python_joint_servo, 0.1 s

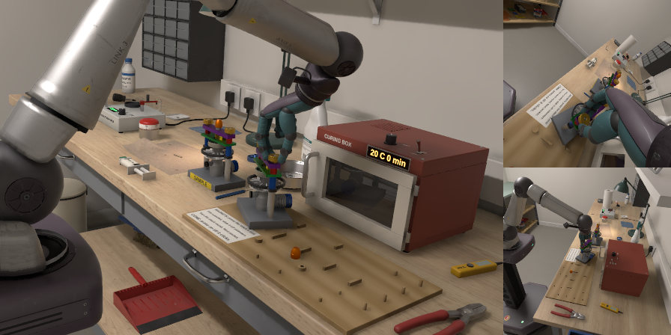R joints 3 34 -4 77 38 83 -115, 549 59 162, 0 0 -100, -14 99 0, 17, tips 15 30 124, 24 63 125, 6 62 126, -10 41 57, -21 41 52. Torso joints 665. Base. Camera -97 -702 456, 58 75 -31, 80 -59 7
arm.servo_j([0.051, 0.587, -0.075, 1.341, 0.669, 1.446, -2.000])
arm.gripper.move(0.017)
arm.move_thumb(0.015, 0.030, 0.124)
arm.move_index(0.024, 0.063, 0.125)
arm.move_middle(0.006, 0.062, 0.126)
arm.move_ring(-0.010, 0.041, 0.057)
arm.move_little(-0.021, 0.041, 0.052)
torso.move(0.665)
base.move(0.000, 0.000, 0.000)

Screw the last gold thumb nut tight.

arm.servo_j([0.025, 0.493, -0.129, 1.489, 0.755, 1.249, -1.821])
arm.gripper.move(0.003)
arm.move_thumb(0.016, 0.039, 0.122)
arm.move_index(0.023, 0.058, 0.124)
arm.move_middle(0.006, 0.057, 0.124)
arm.move_ring(-0.011, 0.042, 0.056)
